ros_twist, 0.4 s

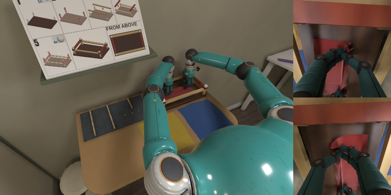R 631 -216 50, -3 -2 -100, -100 -6 3, 0, tips 0 -8 146, 12 4 148, -12 4 148. L 624 -54 45, -2 -1 -100, 100 5 -2, 0, tips 0 5 147, 12 -5 148, -12 -6 147. Base. Camera -29 322 719, 68 -24 -69, -36 -93 -3

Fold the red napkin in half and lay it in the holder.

right_twist: {linear: {x: 0.000, y: 0.000, z: 0.000}, angular: {x: 0.00, y: 0.00, z: 0.00}}
right_gripper: {position: 0.000}
right_thumb: {thumb_x: 0.000, thumb_y: 0.000, thumb_z: 0.000}
right_index: {index_x: 0.000, index_y: 0.000, index_z: 0.000}
right_middle: {middle_x: 0.000, middle_y: 0.000, middle_z: 0.000}
left_twist: {linear: {x: 0.000, y: 0.000, z: 0.000}, angular: {x: 0.00, y: 0.00, z: 0.00}}
left_gripper: {position: 0.018}
left_thumb: {thumb_x: 0.000, thumb_y: 0.074, thumb_z: 0.017}
left_index: {index_x: 0.000, index_y: -0.065, index_z: 0.012}
left_middle: {middle_x: 0.000, middle_y: -0.057, middle_z: 0.011}
cmd_vel: {linear: {x: 0.000, y: 0.000}, angular: {z: 0.000}}
